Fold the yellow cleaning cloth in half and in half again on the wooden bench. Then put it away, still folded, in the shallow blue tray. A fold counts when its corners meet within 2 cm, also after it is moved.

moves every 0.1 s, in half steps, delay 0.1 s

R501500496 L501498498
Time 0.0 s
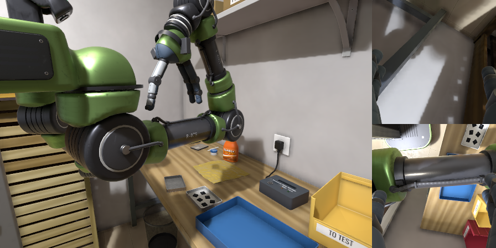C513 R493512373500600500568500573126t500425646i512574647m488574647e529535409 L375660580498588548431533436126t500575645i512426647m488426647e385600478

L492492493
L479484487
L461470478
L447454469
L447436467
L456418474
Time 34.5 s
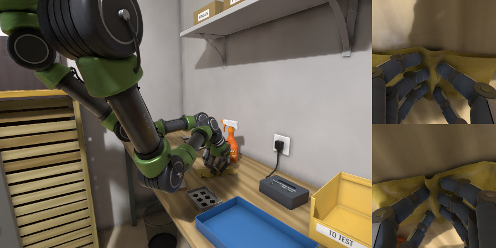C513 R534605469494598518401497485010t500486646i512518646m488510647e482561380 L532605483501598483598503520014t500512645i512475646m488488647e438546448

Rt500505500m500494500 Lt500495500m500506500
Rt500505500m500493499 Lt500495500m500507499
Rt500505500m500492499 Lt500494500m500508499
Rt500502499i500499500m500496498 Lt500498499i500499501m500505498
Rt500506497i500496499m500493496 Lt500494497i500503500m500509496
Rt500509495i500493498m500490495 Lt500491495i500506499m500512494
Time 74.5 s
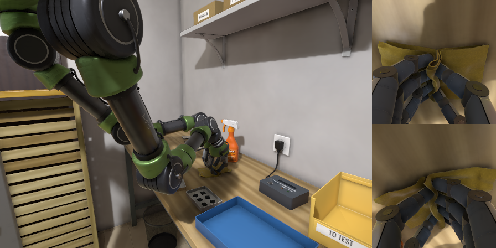C513 R532605468492598518401494484000t500492646i512507646m488506648e481561379 L529605481499599483598505520000t500505646i512490646m488492648e436548447

R501444498501502496500 L498446499499498496500
R501426498502502492500t500514493i500491496m500486494 L500424500500498492500
R502422499503502482500t500510496i500495498m500490496 L502422501503500482500
R506432500504500472500 L506432500506500473500
R510452501507500462500 L510454503509500463500
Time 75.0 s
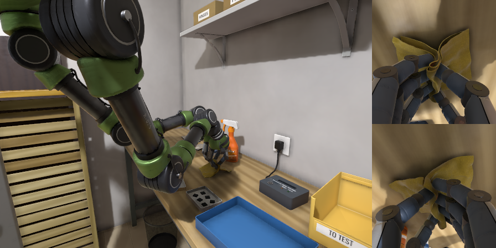C513 R533595468495598519401498485000t500492646i512506646m488506648e481561380 L530595481503599483598501521000t500505646i512490646m488492648e435549446

R512470502508500459500 L512470502508500459500
R512482502509500457500 L511480504509500457500
R512486502510500455500 L512484502510500455500
R514486502510500455500 L512486502510500455500
R514486502512500455500t500512495i500493497m500488495 L514486502510500455500
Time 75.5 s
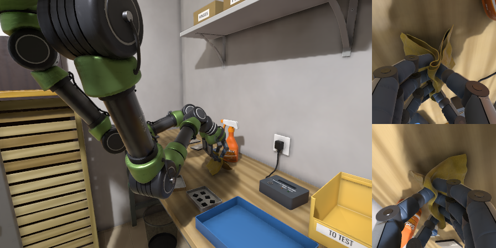C513 R536588469522594524405526486000t500492646i512507646m488506648e476563376 L533588482530595489594473520000t500505646i512490646m488492648e426556443

R514488502512500455500t500514494i500492497m500487494 L514486502510500455500
R512488502512500455500t500512495i500493497m500488495 L513488504510500455500
R510490501508500461500t500513493i500492496m500487494 L510490503508500461500
R508490500507500469500t500510495i500494497m500490495 L508490502507498469500
R506494500504500480500 L504494501504498480500
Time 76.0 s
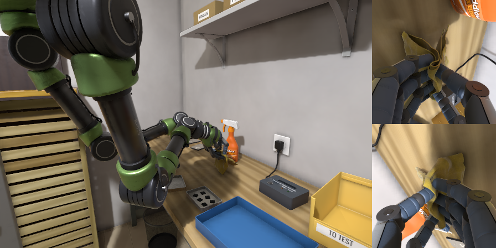C513 R539585470550581530417555489000t500492646i512507646m488506648e471566370 L537585483557582494581444517000t500505646i512490646m488493648e417561439

hold
Rt500511495m500489495
Rt500510496i500494498m500490496
Rt500512495i500493497m500488495
Rt500513494i500492497m500487495
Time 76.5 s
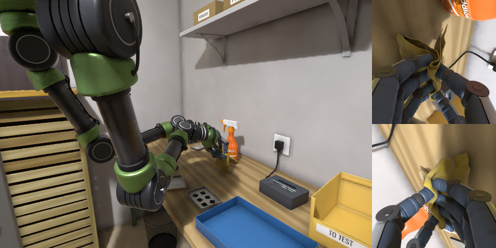C513 R541584470557576532422562490000t500492646i512507646m488506648e471566369 L538584483564577496576437517000t500505646i512491646m488493648e415563438

Rt500515493i500491496m500486494
Rt500516492i500490495m500485493
Rt500517491i500488495m500484492
Rt500519490i500487494m500482491
hold
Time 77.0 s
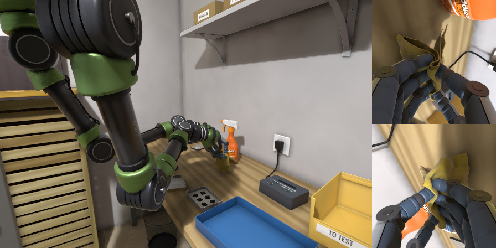C513 R541584470557576532422562490000t500493646i512506646m488506648e471566369 L538584483564577496576437517000t500505646i512491646m488493648e415563438

hold
R501504498503500490500 L502502499503502490500
R501510498504500480500 L502508499506502481500
R489520495506500473500 L491518495508502473500
R473522492506498473500t500516492i500489495m500484493 L475522492508500473500
R458526487505500478500t500511495i500493497m500488495 L456526487506500479500
R446524484t500510496i500495498m500490496 L446524486
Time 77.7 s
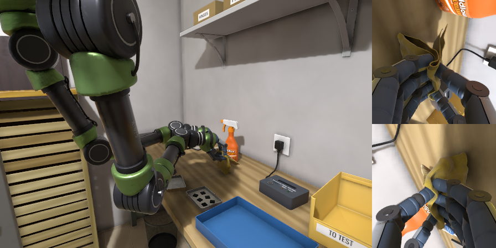C513 R540587470565568533430571492000t500493646i512506646m488505648e469567366 L537587482572569498568428513000t500505646i512491646m488493648e411564436

R441526482 L438524483
R439524481500500500500 L438524483
R443524482 L443524482499500502500
R452520485499500504500 L453520483
R467514490 L467512490
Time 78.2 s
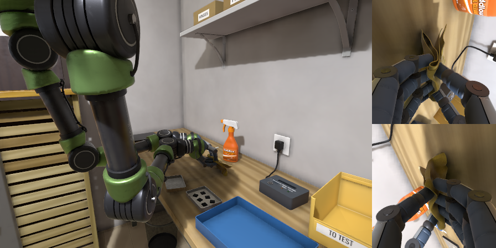C513 R528592467569564534434575492000t500492646i512507646m488506648e465569361 L526592479576565499565425512000t500505646i512491646m488493648e400568430

hold
hold
L499500498
hold
hold
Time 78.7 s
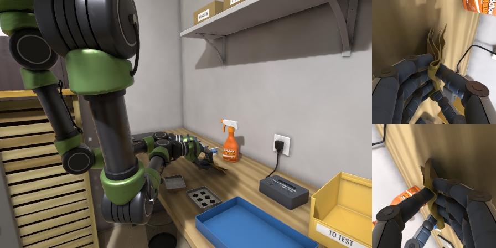C513 R524594466568565534433574492000t500492646i512507646m488506648e465569360 L522594478575566499565425513000t500505646i512491646m488493648e397569428

R491506495501500502500 L490506497499500504500
R483514493501500504500 L483514495498500506500
R476522490500500508500 L475522492498498508500
R472526489497500510500 L471528491497498510500
R467530490497500510500 L467530490496498511500
